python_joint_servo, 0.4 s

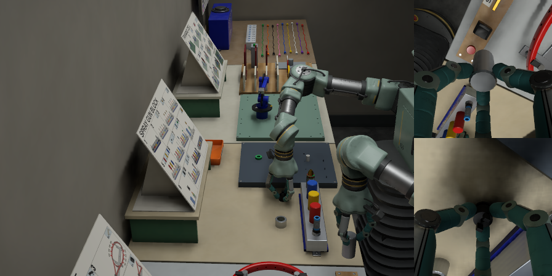R joints 101 17 -109 96 -106 87 57, 489 -38 -3, 0 0 -100, -100 9 0, 19, tips 0 -17 146, 15 9 146, -15 8 146. L joints 120 74 -96 110 -127 139 40, 379 423 172, 0 0 -100, 57 82 0, 26, tips 0 21 146, 18 -11 146, -18 -10 146. Torso joints 299. Base. Camera 693 1539 1037, 2 -89 -46, -100 0 -5
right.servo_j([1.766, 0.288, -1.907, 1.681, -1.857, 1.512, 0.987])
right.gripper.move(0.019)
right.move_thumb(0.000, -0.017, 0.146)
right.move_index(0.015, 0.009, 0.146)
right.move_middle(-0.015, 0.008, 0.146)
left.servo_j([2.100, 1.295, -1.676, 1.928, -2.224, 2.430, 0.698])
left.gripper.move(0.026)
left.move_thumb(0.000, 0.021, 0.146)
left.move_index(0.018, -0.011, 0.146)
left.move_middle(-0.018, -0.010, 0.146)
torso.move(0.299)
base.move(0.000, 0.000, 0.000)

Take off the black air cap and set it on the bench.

right.servo_j([1.765, 0.288, -1.908, 1.682, -1.857, 1.511, 0.988])
right.gripper.move(0.032)
right.move_thumb(0.000, -0.025, 0.146)
right.move_index(0.021, 0.013, 0.146)
right.move_middle(-0.022, 0.012, 0.147)
left.servo_j([2.101, 1.294, -1.676, 1.928, -2.224, 2.431, 0.698])
left.gripper.move(0.011)
left.move_thumb(0.001, 0.007, 0.139)
left.move_index(-0.004, -0.001, 0.134)
left.move_middle(0.002, 0.001, 0.134)
